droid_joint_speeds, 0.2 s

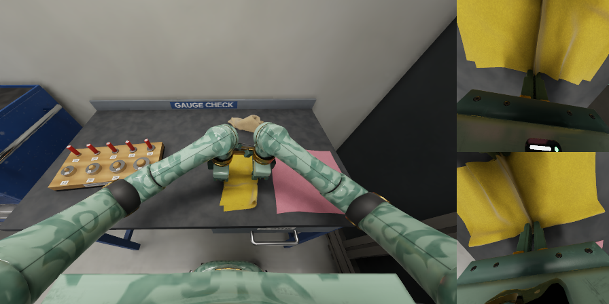R joints 45 22 -51 104 95 -134 21, 436 -100 834, 1 7 -100, 100 -7 1, 6. L joints 51 9 -60 95 96 -140 28, 428 24 834, 0 3 -100, -100 3 0, 2. Torso joints 314. Base. Head 0 52. Camera 150 0 1343, 62 0 -79, 0 -100 0

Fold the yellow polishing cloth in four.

[0.00, 0.00, 0.00, 0.00, 0.00, 0.00, 0.00, 0.95, -0.01, 0.00, 0.00, 0.01, -0.01, 0.01, -0.01, 0.99, 0.000, 0.000, 0.000, 0.00, 0.00, 0.00]
